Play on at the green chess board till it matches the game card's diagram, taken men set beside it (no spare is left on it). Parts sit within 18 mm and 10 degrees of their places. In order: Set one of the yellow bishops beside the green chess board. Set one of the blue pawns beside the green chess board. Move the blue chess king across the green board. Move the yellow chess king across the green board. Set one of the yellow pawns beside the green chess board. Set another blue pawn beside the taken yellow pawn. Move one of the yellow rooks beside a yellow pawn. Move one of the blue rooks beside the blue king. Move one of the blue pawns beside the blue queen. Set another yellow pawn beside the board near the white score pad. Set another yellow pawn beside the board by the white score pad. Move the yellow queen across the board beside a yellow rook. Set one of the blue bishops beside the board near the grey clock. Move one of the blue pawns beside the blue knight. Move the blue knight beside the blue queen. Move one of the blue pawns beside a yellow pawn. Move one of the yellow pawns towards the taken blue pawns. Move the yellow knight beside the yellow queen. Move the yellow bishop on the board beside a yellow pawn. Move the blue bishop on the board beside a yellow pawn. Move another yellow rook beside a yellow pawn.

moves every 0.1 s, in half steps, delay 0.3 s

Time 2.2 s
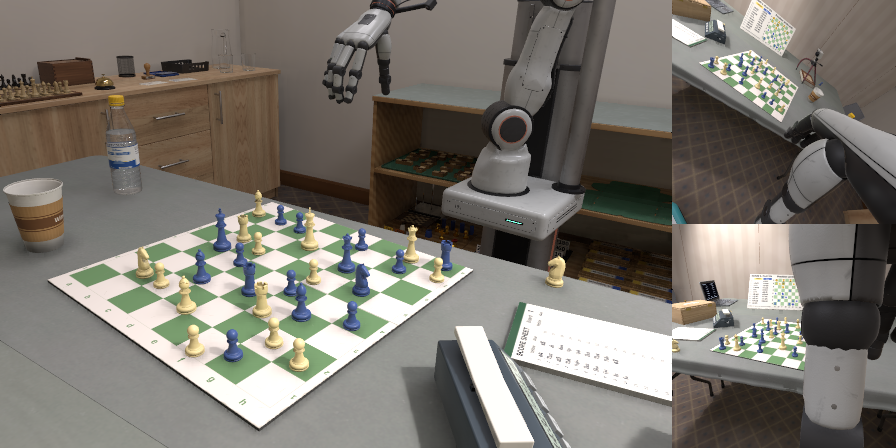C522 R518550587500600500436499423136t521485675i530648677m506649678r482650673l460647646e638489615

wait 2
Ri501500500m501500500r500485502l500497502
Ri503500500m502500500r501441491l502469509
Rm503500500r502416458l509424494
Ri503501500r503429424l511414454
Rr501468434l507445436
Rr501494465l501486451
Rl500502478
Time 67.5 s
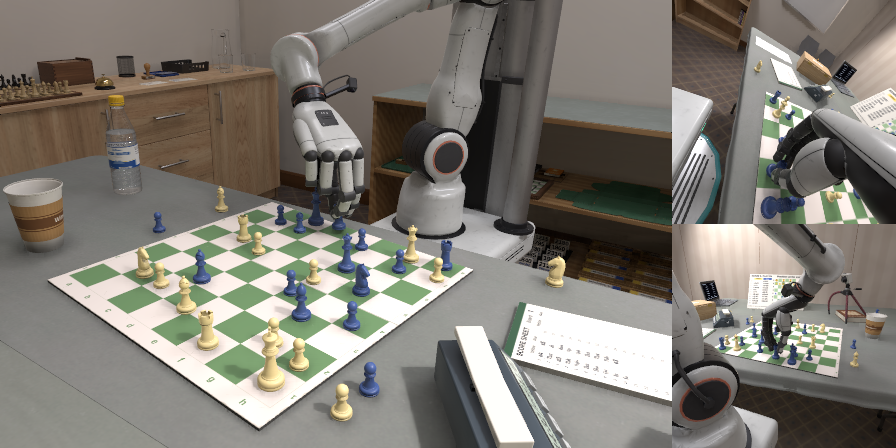C522 R502590489501600500547500412008t522551677i533581678m509580678r485561580l469559572e572488548

Ri500502500m500501500
Rt500499500i500503500m500502500
Rt500498500i500503500m500503500
Rt500494500i500505500m500508500r500499502l500499502
Rt500492500i500507500m500509500r500500505
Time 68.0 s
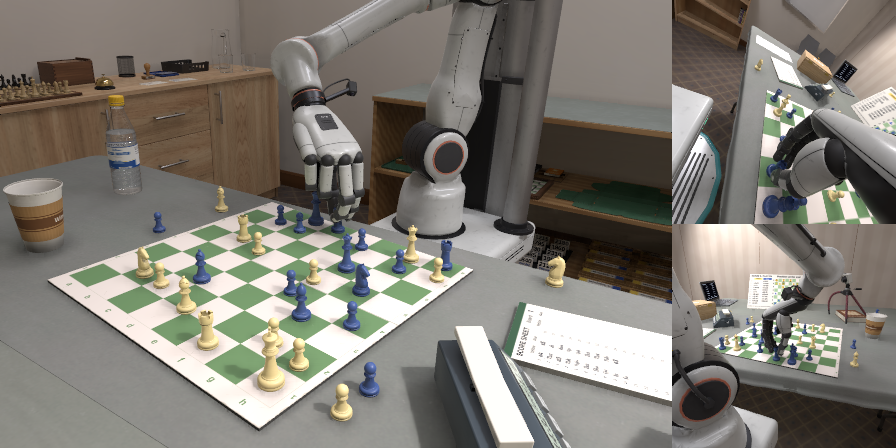C522 R501591489500600500547500412012t522549677i534583678m509581679r485561580l469559572e571488547

Rt500494499i500505500r500499506l501497507
Rr501495506l501499504
R500494500r501496506l501498507
R500476500t499500500r500500504l501499506
R505458493499498501500t499503500i500498500m500497499r500500506l501499506
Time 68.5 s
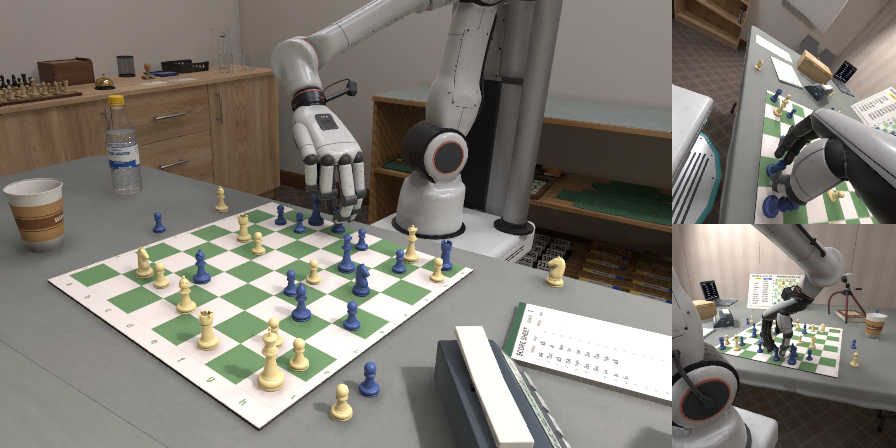C522 R501591489500600500547500411028t522542677i534590678m509591678r485560585l469557577e571488547

R519458467499488501500t500503500i500499500r500500503l501500502
R535470440501480499500t501507498i499497499m500496498r500500498l501501497
R539484427501476499500t500499500i500499500m499500500r500500501l501500500
R538498431499476499500t500502500i500498500m500499500r499500500l501500500
R528510448497482500500t500504500i500498500m500498500r500501497l500501497
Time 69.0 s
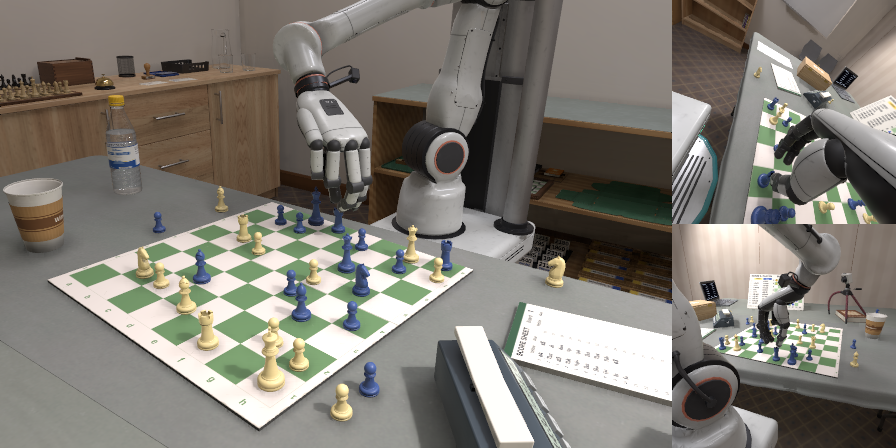C522 R504583484500600500552500414024t521544676i534589678m509589678r486557593l470556584e574488549

R520514466496488498500t500500501i500500501m500500501r500500501l500500501
R509508486t500499500i500499500m500499500
Rt499497501i500501501m500501501r500500503l500500503
R500500500i500501500r500500502l500500501
Ri500501500m500501500r500500501
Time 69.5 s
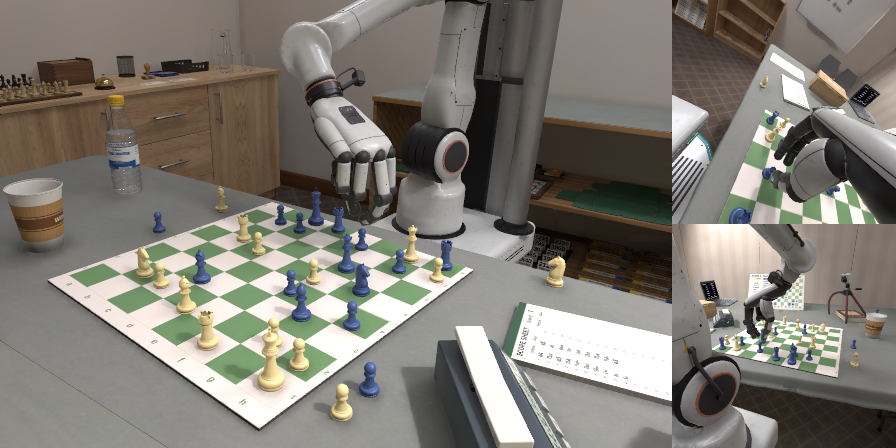C522 R512584470500600501565501424019t522547676i533588678m509587678r486557591l470556583e566487550

R500502500500500500500
R500512500
R499526499
R499534499
R500534500t500504500i500496500m500497500
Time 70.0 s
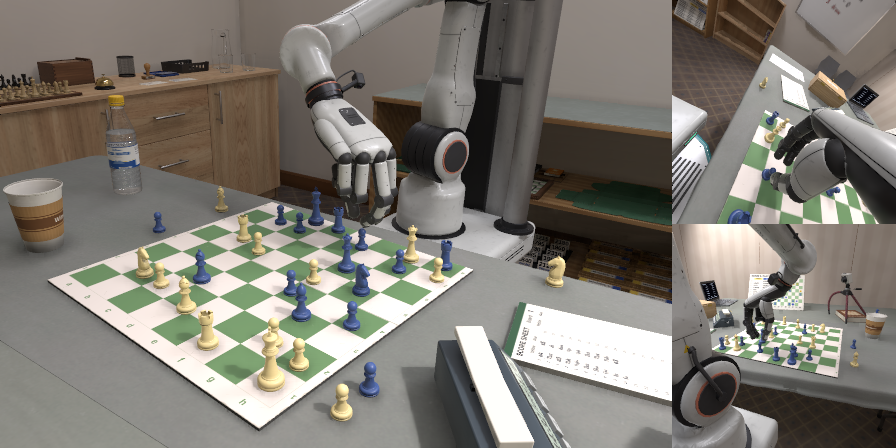C522 R512584470500600500565500424022t521545677i533588678m509588678r486557594l469556585e565487549

R501526501t500506500i500495500m500495500
R500516503i500495500
Rt500505500i500494500m500495500
Rt500505500i500494500m500495500
Rt500505500i500494500m500495500
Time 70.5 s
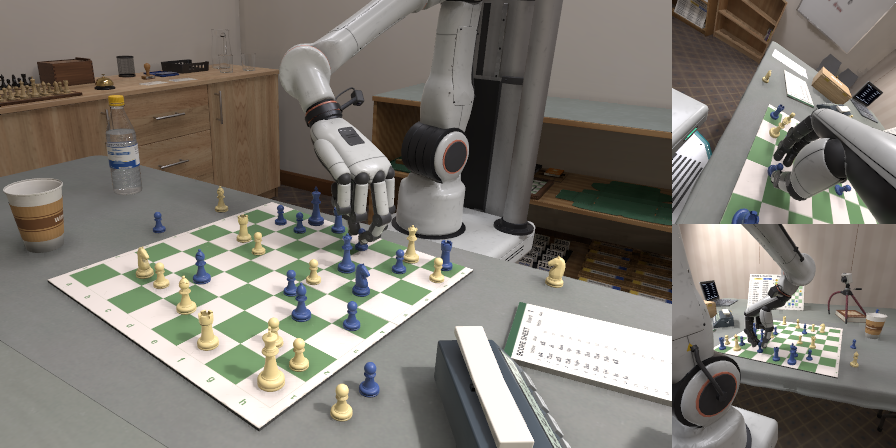C522 R512593469500600500565500424014t521549677i533584678m509585678r486557594l469556585e562487547

Rt500503500m500495500
R500500500t500500499i500499499m500495500
Rt501505498i499497499m500499499r500500499
Rt501509497i499496498m500499498r500500496l501500497
Rt501509498i499496499m500500499
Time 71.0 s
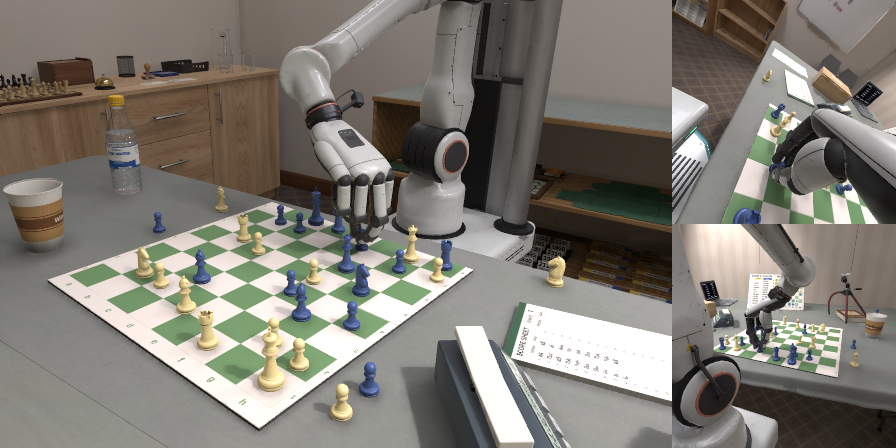C522 R512593470500600500565500424004t521553677i534578679m509578678r486557594l469556585e562486547

R500496500t501507498r500500496l501501496
R500484500m500498499r500500496l501501496
R497468500r500500496
R490450495m500497499r500501496l500501497
R478442487r500501496l500501497
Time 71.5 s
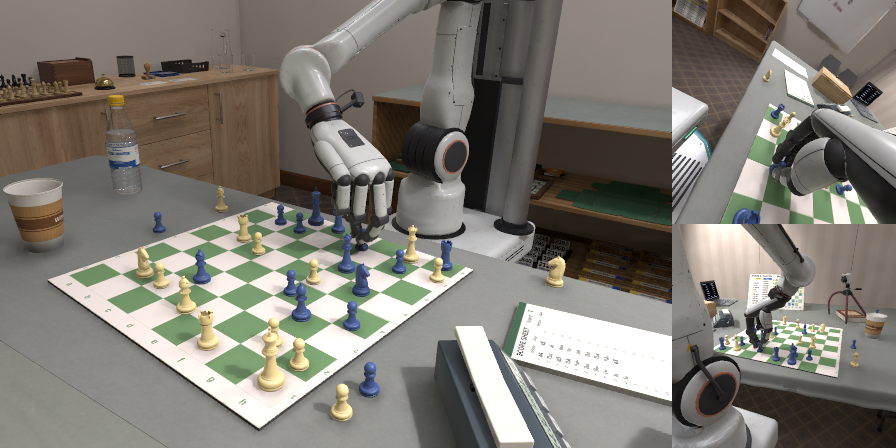C522 R512592469500600500565500424003t521555676i534578679m509579678r486557589l470556581e562486547

R460454474t501507498i499495498m499497498l500501497
R444472464m499496498r499501497l500501497
R441492461r499501497l500501497
R445504466t501508498m500497499r499501497
R463514477m500498499r500502498l500501498
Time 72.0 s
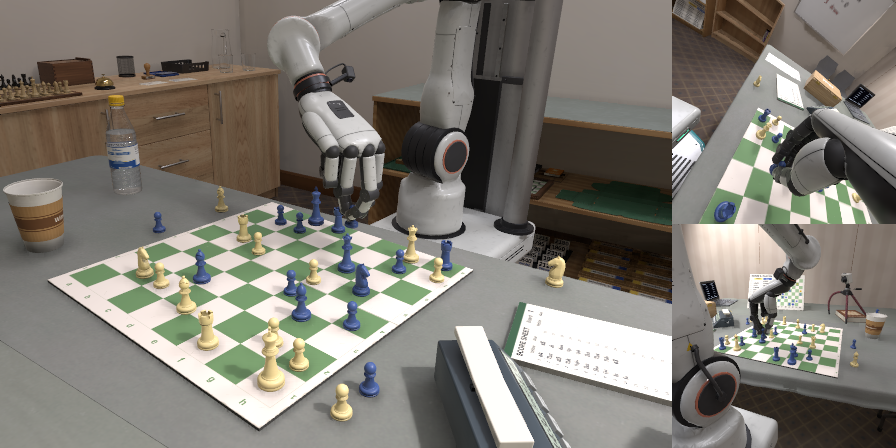C522 R506580465500600500565500424002t521555676i534578678m509578677r486558583l470558576e561486546

R478518487
R490512495
Rt501507498r499502499
hold
hold
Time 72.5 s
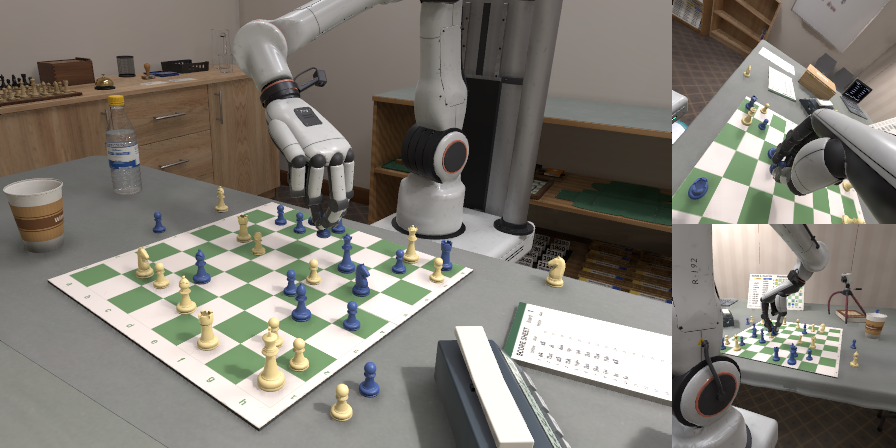C522 R495583458501600500565500424002t521555676i534578678m508578677r486560580l469560572e549486537

R500518503
R500534506
R500542506
R498540504
R501530501
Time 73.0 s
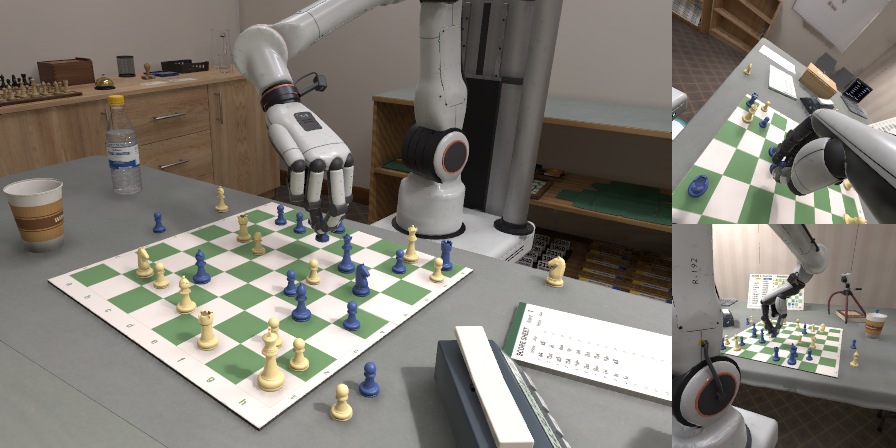C522 R495585459500600500565500424002t521555676i534578678m508578677r485561579l469560572e548486537

R500514500t501505499i499496499
Rt500502500i500499500m500499500
Rt500499500i500501500m500501500
Ri500502500m500502500
Rt500498500i500502500m500502500
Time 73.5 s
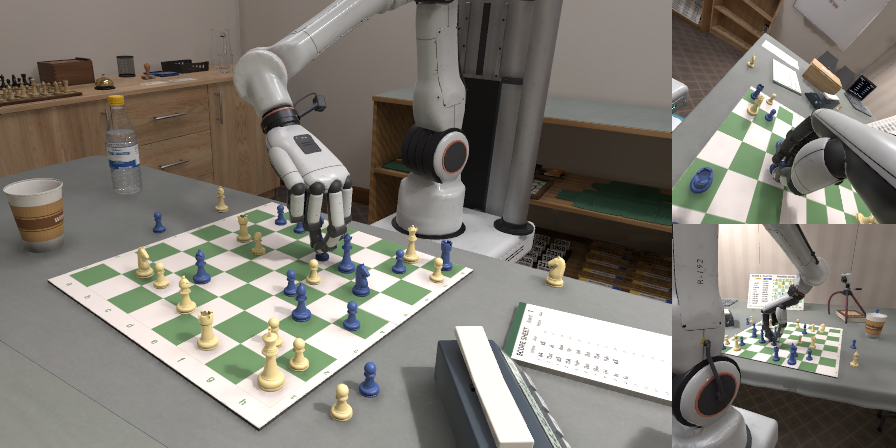C522 R495593459500600500565500424002t521554677i534578678m508578677r485561579l469560572e546487535

Rt500498500i500503500m500503500
Rt500494500i500507500m500506500r500499502l500499502
Rt501493499i500508499m500508500r500500505l500500504
Rt501494500i500506500r500497508l500498505
Rr500499504l502497508
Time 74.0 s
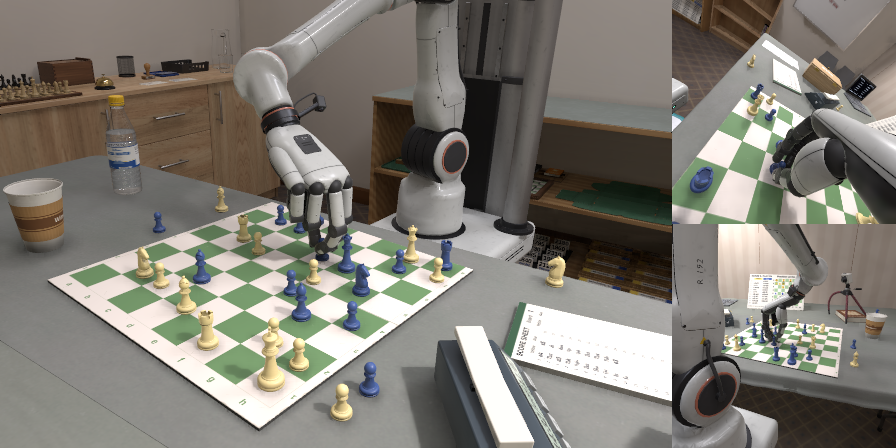C522 R495593459500600500565500424008t520552677i534581678m509581677r485561579l469560572e546487535

R500486500r501496506l501498505
R500466497r500498507l500500504
R498452480500494500500l500500502
R496448453500488500500r500500503l501500502
R491462430500484500500
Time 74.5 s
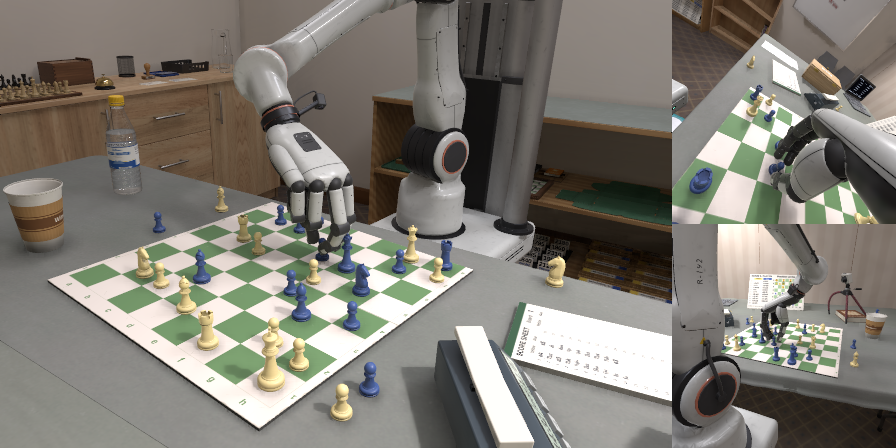C522 R495591459500600500565500424022t521545677i534588678m509588677r486557589l469557581e546487536

R490482420500482500500r500500501l501499501
R492502432500484500500l500499501
R494512449499488499500
R497512470
R499506490497498500500l501500501
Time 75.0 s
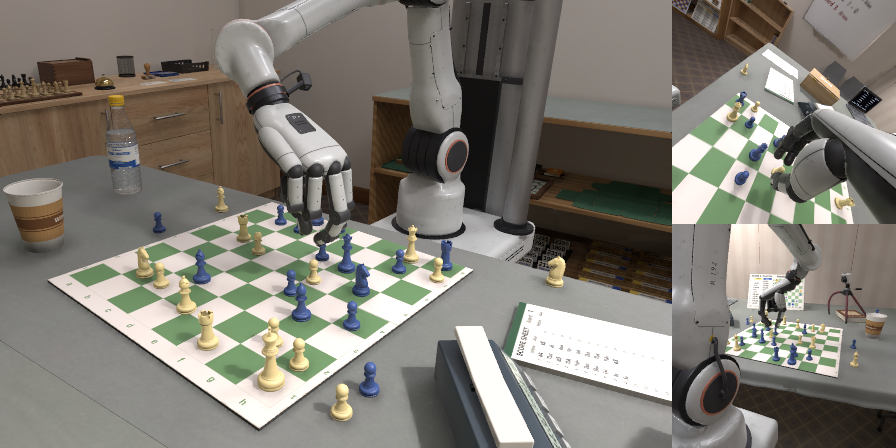C522 R493582443500600500575500433022t521545677i534588678m509588677r486557594l470556584e540488529

hold
hold
hold
hold
hold
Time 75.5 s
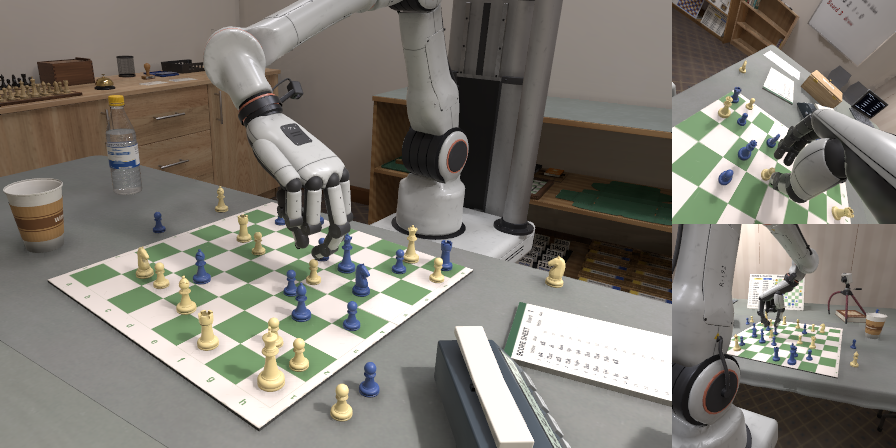C522 R492584437500600500578500437022t521545677i534588678m509588677r486557594l470556585e535491523

hold
R500510503
R501522504
R501532504
R501534501t500504500i500496500m500498501
R501526501t500506500i500494500m500496501
R501514501i500494500m500495500
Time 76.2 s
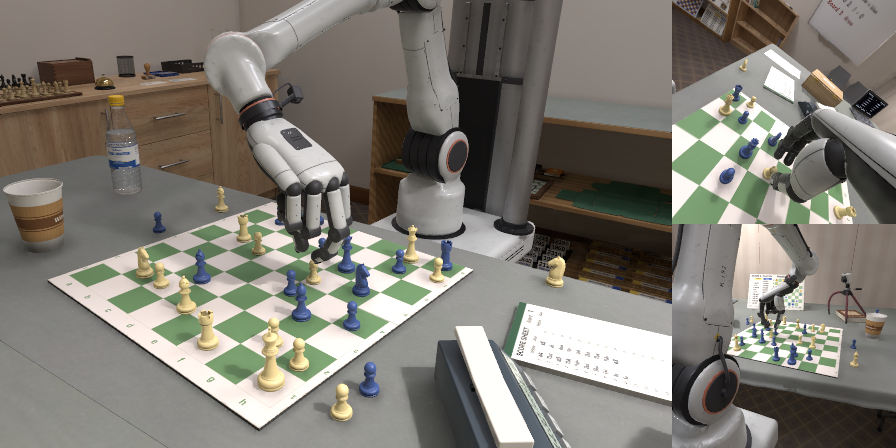C522 R492587438500600500577499437022t521545677i534588678m509588677r486557594l470556585e534491522

R500504503t500505500i499494500m500494500
Rt500505500i499494500m500494500
R501500501t500505500i500493500m500495500
Rt500505500i500493500m500494500
Rt500502499i500498499m500499499
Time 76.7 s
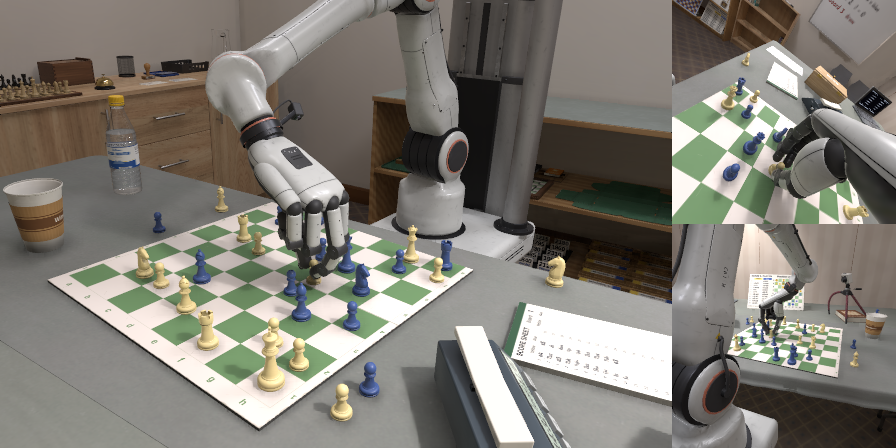C522 R492593438500600500577500437010t522551677i534582679m509583678r486557594l470556585e533491521

Rt500506497i499498498m500498498r500501498l500500498
Rt501509497i499498498m500497498r500500496l501500496
Rr500500496
R499494501t501507498i499496499m500496498r500500496l501501496
R500480503r500500496l501501496
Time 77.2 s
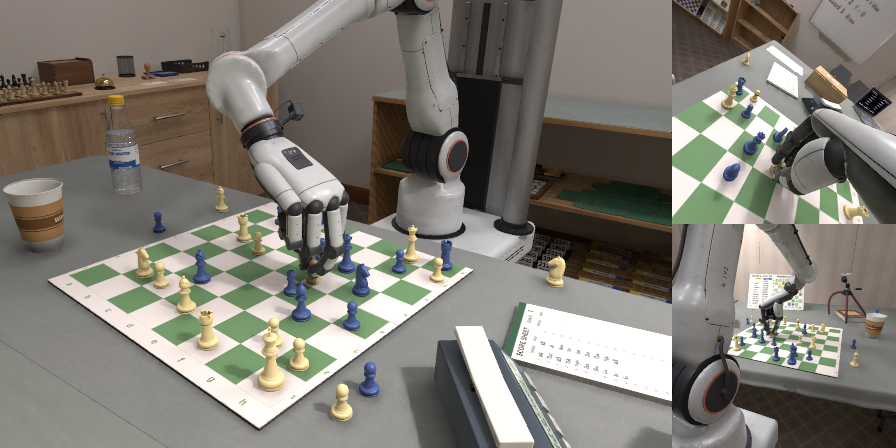C522 R493593438500600500577500437003t521554677i534576678m509579678r486557594l470556584e533491521

R504462502r500500496
R516444497500498500500r500501496l500501497
R532436490500496500500r500501496l500501497
R558446483501492501500
R581466476500488500500r500501496l500501497
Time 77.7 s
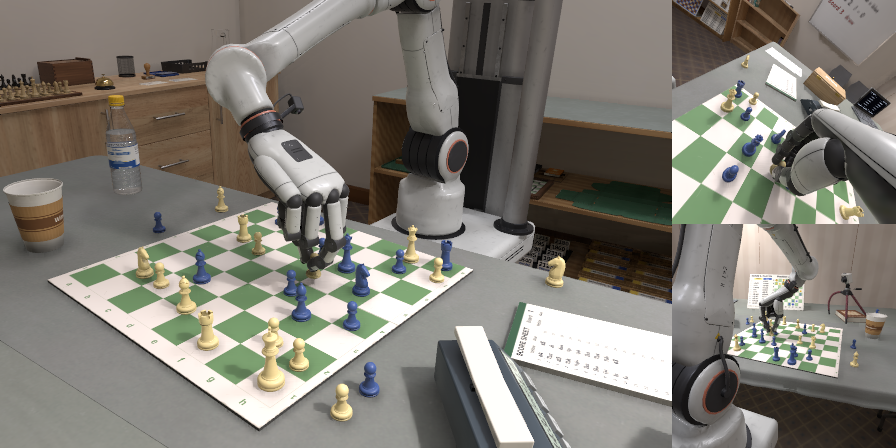C522 R493589438500600499577499437001t522555676i534577678m509579678r486557587l470557578e534491522

R594482473501488499500
R594492473501488499500
R594498473499488499500r499502498l500501499
R596500473499486499500
R594502473499486499500
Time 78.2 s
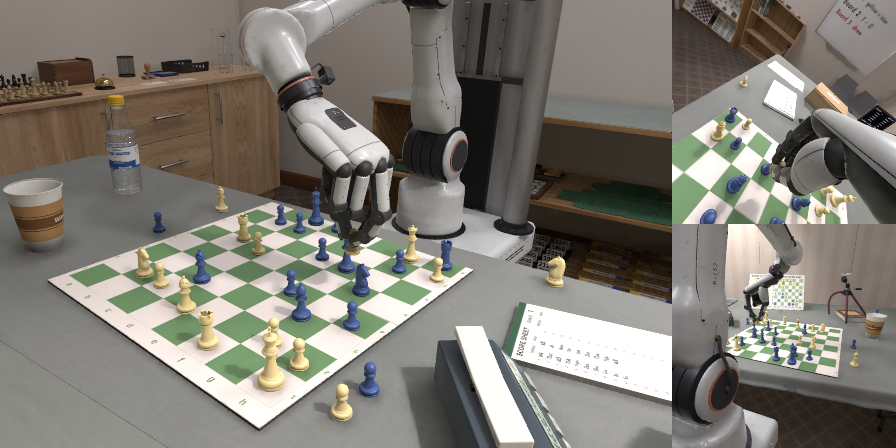C522 R510577432500600500582500443001t522555676i534576678m509579678r486558581l469559573e542489525

R594504473497488497500r500502499
R583510476497490497500
R575516479497490497500
R552524486499494499500
R527528492499496499500
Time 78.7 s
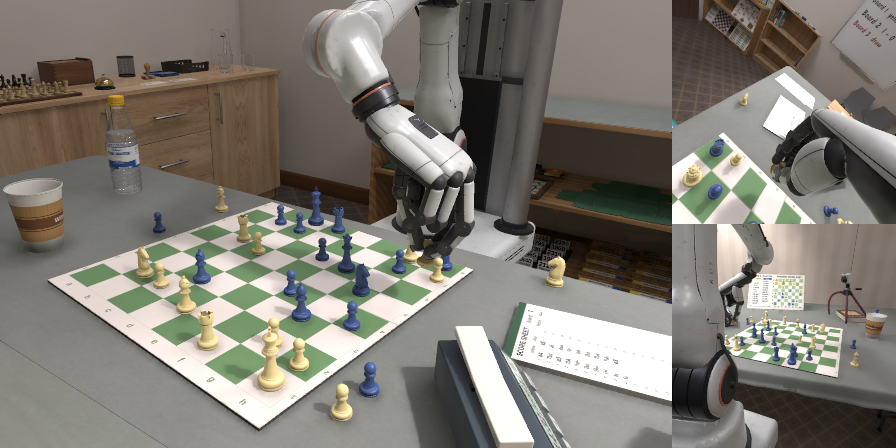C522 R536578424499600501589501454001t522555676i534576678m509579678r486560580l469560573e547488525

R509518498
R501506501
hold
hold
R497516500
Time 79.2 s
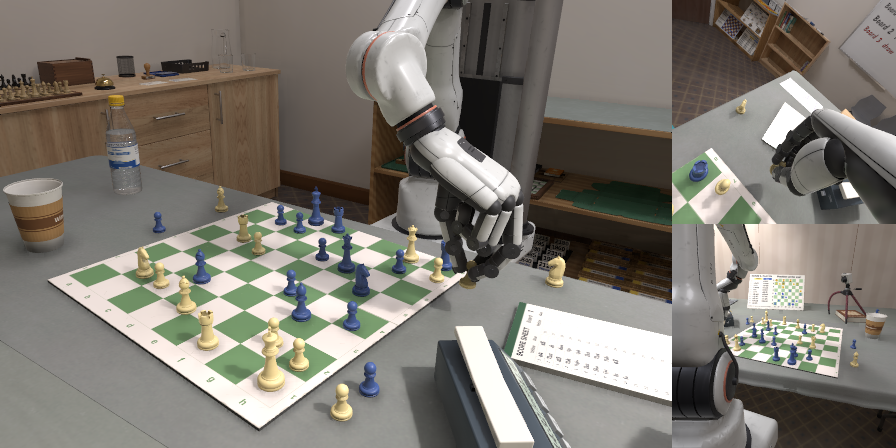C522 R548584420499600501591501459001t522555676i534576678m509579678r486561579l469560572e548489522

R497534500
R499542501
R500540503
R500530503
R499514501t500505499i499497499m500498499
